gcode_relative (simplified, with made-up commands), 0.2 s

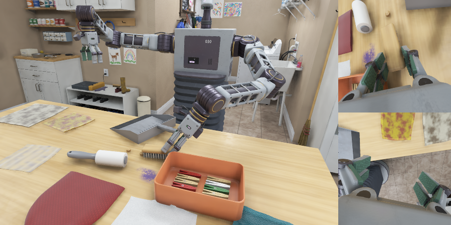R 478 -496 284, -1 0 -100, -43 -91 0, 112. L 754 58 48, 22 -53 -82, -98 -13 -18, 45. Camera 1381 292 464, -86 -33 -38, -37 93 1

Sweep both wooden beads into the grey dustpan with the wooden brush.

T1 G91 G1 X0.1 Y-0.3 Z-0.1 A0.0 B0.0 C0.0 S112.0
T2 G91 G1 X2.7 Y-22.2 Z-0.3 A-0.2 B-0.2 C0.5 S35.9
